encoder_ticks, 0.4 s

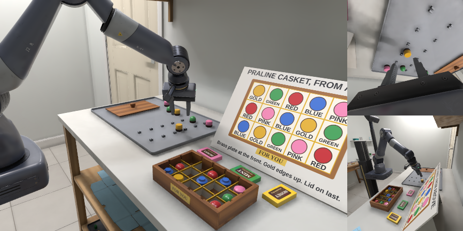R joints 24 47 72 30 51 101, 621 -150 97, 35 27 -90, -62 78 -1, 46. Torso joints 426. Base. Camera 9 -754 393, 65 68 -34, 72 -69 1
2317,2587,2867,2388,2631,3195,46,426,0,0,2048

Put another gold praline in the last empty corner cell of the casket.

2293,2610,2867,2424,2601,3167,46,426,0,0,2048
